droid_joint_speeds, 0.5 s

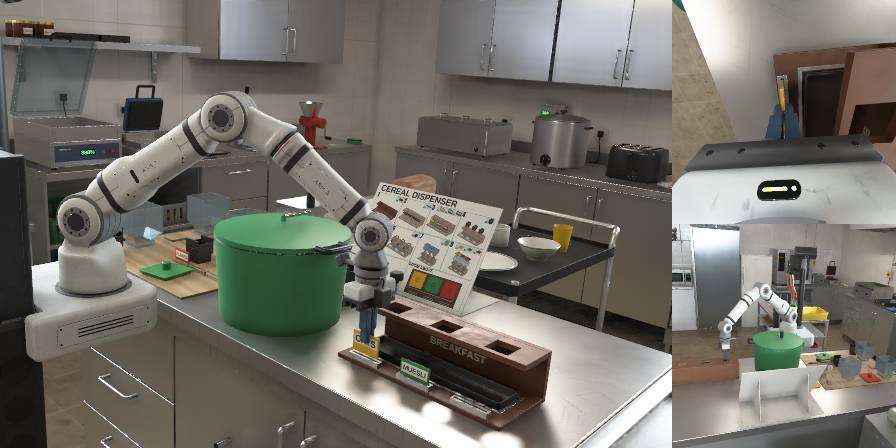R joints 59 48 82 -1 50 32, 384 -542 71, 0 -1 -100, 100 0 0, 3. Torso joints 589. Base. Camera -625 -1393 641, 70 67 -25, 70 -72 5

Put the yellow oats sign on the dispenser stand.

[0.00, 0.05, 0.02, 0.00, -0.09, -0.02, 1.00, 0.000, 0.000, 0.000, 0.000]
